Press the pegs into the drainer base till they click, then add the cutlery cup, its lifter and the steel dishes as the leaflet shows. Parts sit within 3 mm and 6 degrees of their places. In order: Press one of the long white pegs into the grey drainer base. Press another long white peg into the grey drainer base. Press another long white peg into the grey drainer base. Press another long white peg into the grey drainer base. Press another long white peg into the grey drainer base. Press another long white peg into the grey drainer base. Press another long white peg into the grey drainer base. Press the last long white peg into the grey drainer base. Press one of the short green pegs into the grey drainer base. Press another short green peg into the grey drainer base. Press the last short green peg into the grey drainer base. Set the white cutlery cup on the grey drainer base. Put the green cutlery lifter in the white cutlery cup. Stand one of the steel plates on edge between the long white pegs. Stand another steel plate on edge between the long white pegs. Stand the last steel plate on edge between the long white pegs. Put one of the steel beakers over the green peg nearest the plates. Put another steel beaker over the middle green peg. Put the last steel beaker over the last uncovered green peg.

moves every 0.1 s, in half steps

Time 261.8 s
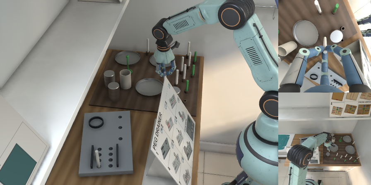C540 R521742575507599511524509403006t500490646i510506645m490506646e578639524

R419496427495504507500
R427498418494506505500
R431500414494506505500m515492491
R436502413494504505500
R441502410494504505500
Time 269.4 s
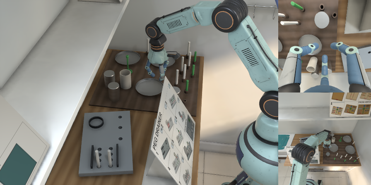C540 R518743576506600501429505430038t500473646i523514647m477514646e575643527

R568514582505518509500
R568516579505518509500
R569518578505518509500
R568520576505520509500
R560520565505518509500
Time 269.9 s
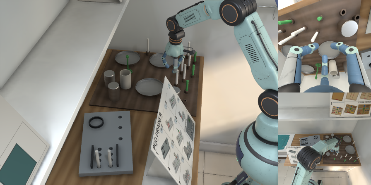C540 R536748597497600504417500444038t500473646i523514647m477514646e584642536

R549520553504514507500
R531520534503508503500
R515518519503504500500
hold
R501502501
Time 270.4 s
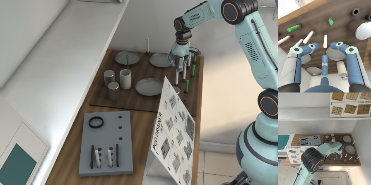C540 R542752604495600506414499448038t500473646i523514647m477514646e586643540

hold
hold
R499512499t500506500i495497500m504497500
R496522498t500512500i489494500m509494500
R496526498t500512500i489494500m510494500
R499526499t500511500i489494500m510494500
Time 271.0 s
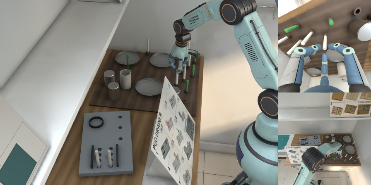C540 R542756604495600507414499448021t500483647i516509647m483510647e585644541

R500522500t500505500i495497499m504498500
R500518500t500504500i496497499m504498500
Rt500503498i495497497m504498498
R500504500t500509495i488493493m512493493
Rt500514492i482490488m518489488
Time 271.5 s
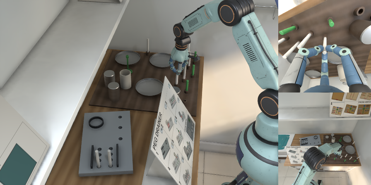C540 R542760604495600507414499448008t500489646i510506646m488507646e584646543

Ri483490489
Rt500514492i482490488m519489487
Rt500515492i482489488m520489487
hold
hold
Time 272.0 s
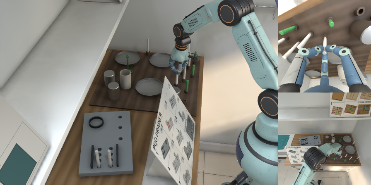C540 R542760604495600507414499448006t500490646i509505645m489506646e584646543

R500482500m519488487
R497466497
R491464484500496500500
R479472468497492500500t500514492i482490488
R460476450496486498500
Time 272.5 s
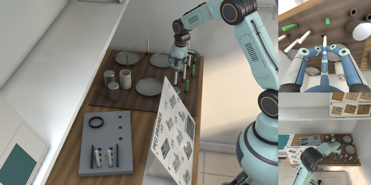C540 R539753600495600506416499446006t500490646i509505645m489506646e585643539

R443478435497480497500
R434480425499476496500i483491489m518489488
R429480424497476494500
R425480422495476494500
R424484423495474494500
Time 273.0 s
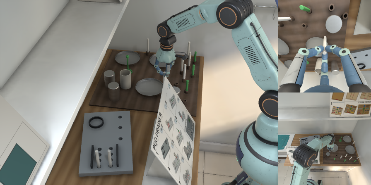C540 R522747581499600503429501429006t500490646i508505645m489506646e579641529

R422488422497474494500
R425490419497476494500
R430492418497476494500
R430496418499474496500
R430498415497474497500
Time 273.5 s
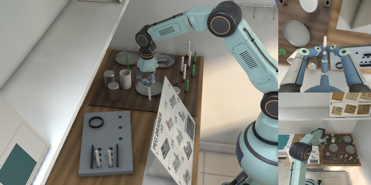C540 R502745558504600502449504414006t500490646i508505645m489506646e569645521

R434498414497476497500
R437500411499476499500
R440502411499476501500
R441502410497476503500
R443504409498476504500
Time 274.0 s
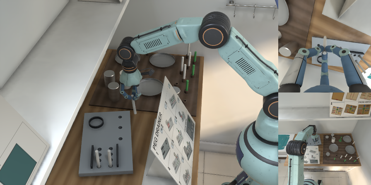C540 R484745534505600502470503405006t500490646i508505645m489506646e559651512

R446506409498476504500
R446508406500474506500
R446508406498474507500m518488487
R447508407498474507500
R446510406500472508500
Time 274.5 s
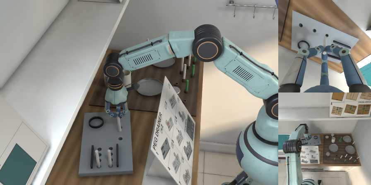C540 R469747508500600502494502400006t500490646i508505645m489506646e552657501

R444512407500474508500
R446514409498474507500
R448516412497474506500
R456516423496478501500
R463516436497482500500
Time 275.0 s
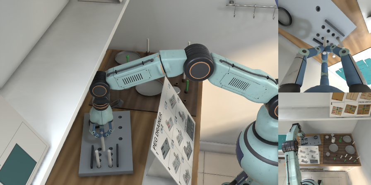C540 R455751484496600500518501402006t500490646i508505645m489506645e543671490

R476516462497488500500
R488516481
R497512494
hold
hold
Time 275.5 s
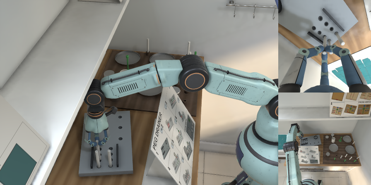C540 R452754478496600498523499403006t500490646i508505645m489506645e540678487

hold
R497506503
R496514501501500501500
R496516501
R497512500
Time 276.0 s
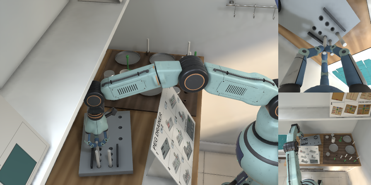C540 R451756478495600499523500403006t500490646i508505645m489506645e539679487

R500512500
R500512500
hold
hold
hold
R500512500i484490490m519488487
